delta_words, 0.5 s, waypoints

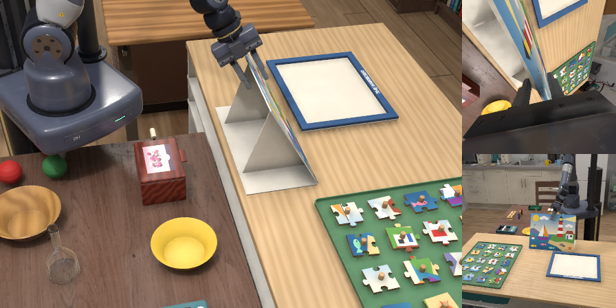R 86 797 1171, 51 83 -20, 86 -48 19, 36. Base. Camera 1011, 2 66 75, 100 -3 0

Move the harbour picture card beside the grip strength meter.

R right 0 tipaway 0 close 36 B500500500
